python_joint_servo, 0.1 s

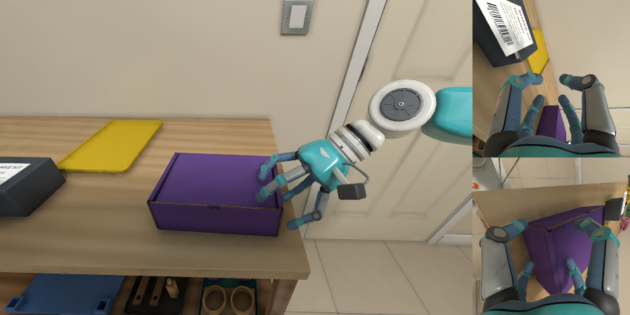R joints 43 42 -61 96 91 -51 7, 407 -71 73, -6 70 -71, 83 43 35, 82, tips 0 -52 123, 51 0 123, 0 43 123, -52 0 123. L joints 4 80 -67 126 -65 -62 -22, 366 386 132, 98 -5 -17, 17 51 85, 38, tips 0 26 123, 25 0 123, 0 -25 123, -25 0 123. Torso joints 581. Base. Head 0 36. Camera 164 0 332, 81 0 -58, 0 -100 0
right.servo_j([0.743, 0.728, -1.061, 1.667, 1.596, -0.882, 0.126])
right.gripper.move(0.082)
right.move_thumb(0.000, -0.052, 0.123)
right.move_index(0.051, 0.000, 0.123)
right.move_middle(0.000, 0.043, 0.123)
right.move_ring(-0.052, 0.000, 0.123)
left.servo_j([0.075, 1.393, -1.161, 2.207, -1.136, -1.075, -0.390])
left.gripper.move(0.038)
left.move_thumb(0.000, 0.026, 0.123)
left.move_index(0.025, 0.000, 0.123)
left.move_middle(0.000, -0.025, 0.123)
left.move_ring(-0.025, 0.000, 0.123)
torso.move(0.581)
base.move(0.000, 0.000, 0.000)
head.move(0.000, 0.620)

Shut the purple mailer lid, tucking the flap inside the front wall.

right.servo_j([0.744, 0.724, -1.065, 1.657, 1.605, -0.894, 0.132])
right.gripper.move(0.066)
right.move_thumb(0.000, -0.053, 0.123)
right.move_index(0.052, 0.000, 0.123)
right.move_middle(0.000, 0.029, 0.122)
right.move_ring(-0.053, 0.000, 0.123)
left.servo_j([0.066, 1.398, -1.182, 2.161, -1.164, -1.117, -0.607])
left.gripper.move(0.037)
left.move_thumb(0.000, 0.025, 0.123)
head.move(0.002, 0.620)
